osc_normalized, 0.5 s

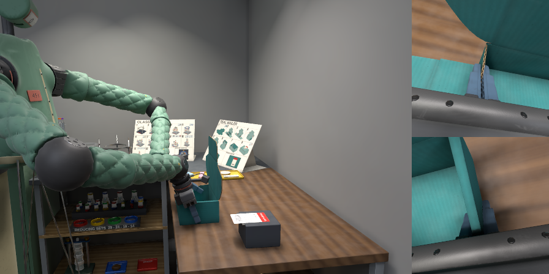R 733 -97 22, 33 6 -94, 16 -99 0, 10. L 738 128 56, 81 11 -57, 14 -99 0, 2. Base. Camera 791 -1261 503, -2 99 -15, 100 1 -2

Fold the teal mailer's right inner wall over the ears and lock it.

[0.011, 0.004, 0.109, 0.000, 0.004, 0.000, 0.88, 0.013, 0.000, -0.010, 0.001, -0.005, -0.001, 0.54, 0.000, 0.000, 0.000]
